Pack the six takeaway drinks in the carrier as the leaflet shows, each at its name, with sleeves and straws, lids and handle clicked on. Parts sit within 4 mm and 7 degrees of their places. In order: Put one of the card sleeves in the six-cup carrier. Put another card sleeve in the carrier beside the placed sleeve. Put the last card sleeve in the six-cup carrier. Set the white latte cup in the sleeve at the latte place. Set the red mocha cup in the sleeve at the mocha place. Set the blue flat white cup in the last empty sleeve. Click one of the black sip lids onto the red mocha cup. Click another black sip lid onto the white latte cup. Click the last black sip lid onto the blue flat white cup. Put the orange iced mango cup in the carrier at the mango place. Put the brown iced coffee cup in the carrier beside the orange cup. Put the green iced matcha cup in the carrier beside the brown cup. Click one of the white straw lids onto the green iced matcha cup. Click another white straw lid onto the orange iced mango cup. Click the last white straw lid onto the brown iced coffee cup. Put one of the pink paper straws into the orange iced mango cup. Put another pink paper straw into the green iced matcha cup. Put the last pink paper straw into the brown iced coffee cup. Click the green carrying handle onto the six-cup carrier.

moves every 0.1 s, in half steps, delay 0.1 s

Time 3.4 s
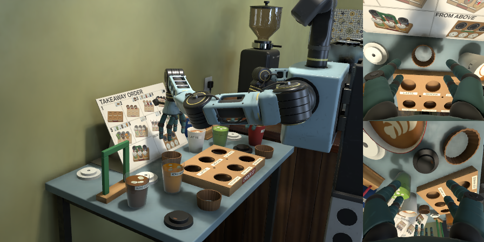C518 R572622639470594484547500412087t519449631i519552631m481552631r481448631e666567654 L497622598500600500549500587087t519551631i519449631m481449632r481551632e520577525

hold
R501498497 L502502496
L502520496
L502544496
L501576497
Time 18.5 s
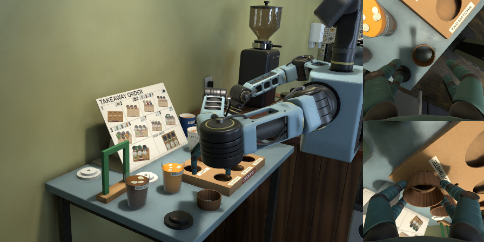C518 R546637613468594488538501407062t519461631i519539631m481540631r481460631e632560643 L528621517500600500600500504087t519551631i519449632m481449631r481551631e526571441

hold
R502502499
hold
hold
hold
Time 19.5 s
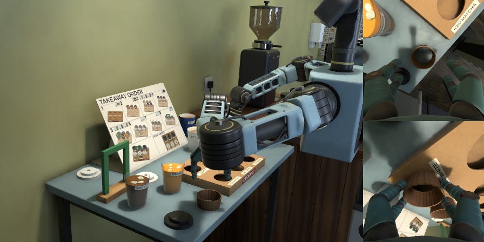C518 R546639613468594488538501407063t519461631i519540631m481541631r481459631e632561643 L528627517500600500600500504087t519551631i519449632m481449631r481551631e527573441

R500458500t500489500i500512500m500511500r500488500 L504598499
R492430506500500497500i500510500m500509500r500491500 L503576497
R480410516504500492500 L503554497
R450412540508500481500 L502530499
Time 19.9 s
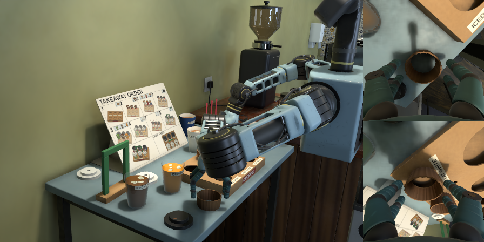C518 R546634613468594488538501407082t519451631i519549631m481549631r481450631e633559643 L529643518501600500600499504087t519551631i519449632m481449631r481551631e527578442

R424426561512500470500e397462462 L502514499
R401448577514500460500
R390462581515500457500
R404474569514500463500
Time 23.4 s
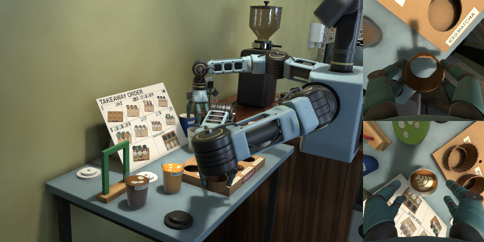C518 R522618632500600500538500408086t519449631i519551631m481551631r481449631e598555623 L535635527500600500600500504062t519539631i519461631m481460631r481539631e524580449

L469496640
L448496642
L433496636
L429498626
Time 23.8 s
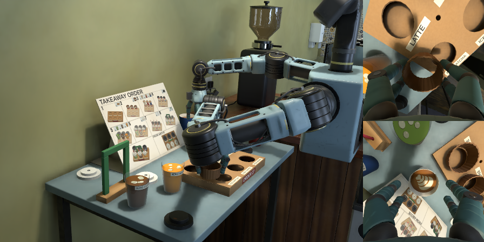C518 R522618632500600500538500408086t519449631i519551631m481551631r481449631e598555623 L529634549501600499600499504062t519539631i519461631m481460631r481539631e519584471

L431500609
L447504584
L463508556
L480512529503500503500
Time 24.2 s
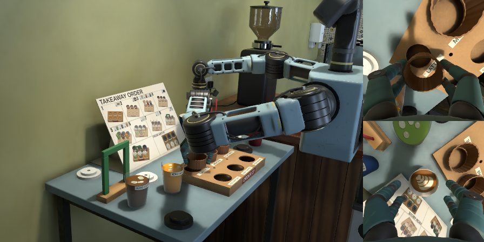C518 R522618632500600500538500408086t519449631i519551631m481551631r481449631e598555623 L519634566501600499600499504061t519539631i519461631m481460631r481539631e520583489

hold
hold
hold
hold
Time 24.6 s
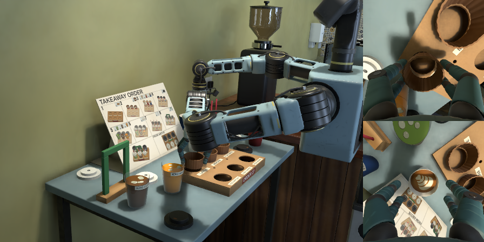C518 R522618632500600500538500408086t519449631i519551631m481551631r481449631e598555623 L517636569500600500600500504061t519539631i519461631m481460631r481539631e520583492

R502500499
hold
L499502498
L498508501
L498514501
L501516502498500501500
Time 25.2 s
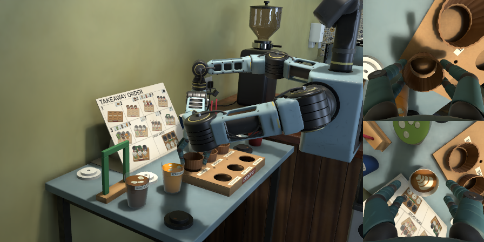C518 R522618632500600500538500408086t519449631i519551631m481551631r481449631e598555623 L517636569500600500600500504061t519539631i519461631m481460631r481539631e520583492

L502514499
L502510499
hold
hold
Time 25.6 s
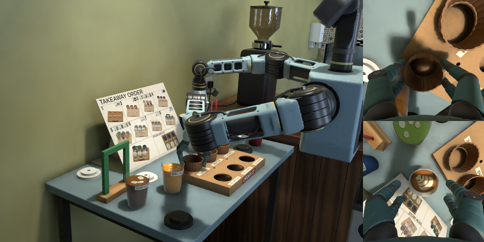C518 R522618632500600500538500408086t519449631i519551631m481551631r481449631e598555623 L517639569499600499600501504061t519539631i519461631m481460631r481539631e521584493

hold
R503518497 L502498499i500502500m500503500r500497500
R502538499 Lt500499500i500501500m500501500r500499500
R502558499 Lt500501500i500499500m500499500r500501500
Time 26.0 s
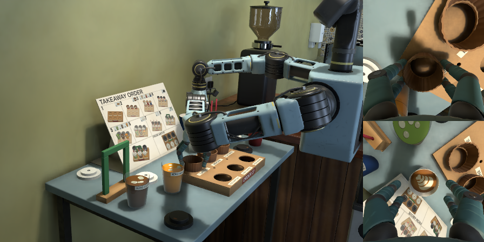C518 R522618632500600500538500408086t519449631i519551631m481551631r481449631e598555623 L517639569499600499600501504061t519539631i519461631m481460631r481539631e521584493

R502564499 L502494499t500504500i500496500m500497500r500503500
R503558497 L502480499t500506500i500494500m500495500r500505500
R503544497 L502462499t500512500i500489500m500488500r500512500
R503526497 L502436490t500509500m500491500r500509500
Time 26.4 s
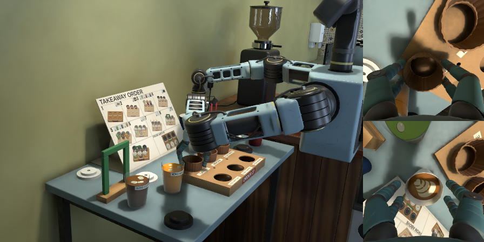C518 R522628632500600500538500408086t519449631i519551631m481551631r481449631e597560622 L516638569499600499600501504067t519542631i519458631m481458631r481542631e521583493

L500418477500498500500
L496418444500494500500
R503500497 L494430413500492500500
L489454381500490500500
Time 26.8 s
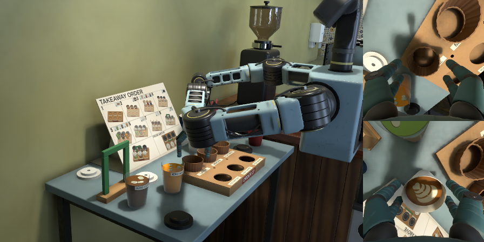C518 R522632632500600500538500408086t519449631i519551631m481551631r481449631e597562622 L516627566499600500600501505085t519551631i519450631m481449631r481550631e519579490

R503498497 L488474361499488498500
L488488351499488498500
L487496346499486498500
L487498346499486498500
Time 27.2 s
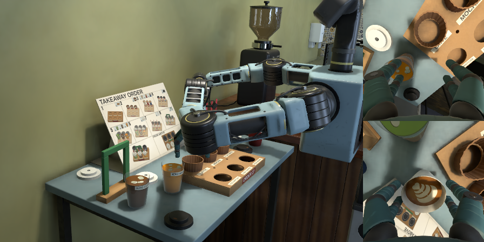C518 R522632632500600500538500408086t519449631i519551631m481551631r481449631e597562622 L514621546499600500599501511085t519551631i519450631m481449631r481550631e517577470

L488500345499486498500
L490500347499488498500
L490500347497488500500
L490500347497488500500
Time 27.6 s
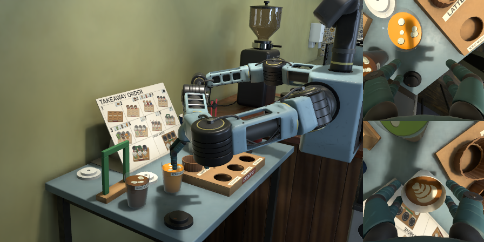C518 R522632632500600500538500408086t519449631i519551631m481551631r481449631e597562622 L512621522499600501598500518085t519551631i519450631m481449631r481550631e524573446

L488500348497486500500
L487500354499486498500
L489500362499488498500
L494498387499490498500
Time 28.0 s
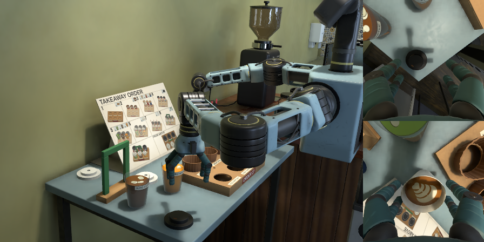C518 R522632632500600500538500408086t519449631i519551631m481551631r481449631e597562622 L510621498499600501597500525085t519551631i519450631m481449631r481550631e538564426

L495498414
L498498450
hold
hold
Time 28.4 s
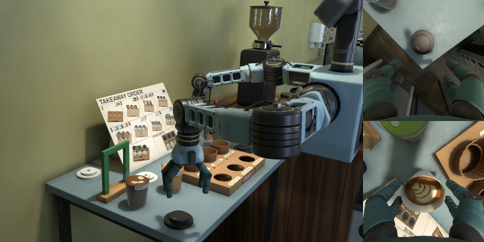C518 R522632632500600500538500408086t519449631i519551631m481551631r481449631e597562622 L509621482500600501596500529085t519551631i519450631m481449631r481550631e550556418

L502498499
hold
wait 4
L503498500500498500500
hold
